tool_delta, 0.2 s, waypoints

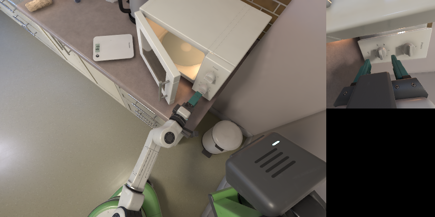R 168 648 296, 62 9 78, 5 -100 7, 60. Camera 1659, 3 93 36, 100 -4 0

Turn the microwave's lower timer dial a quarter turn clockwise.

R495504465500500500500
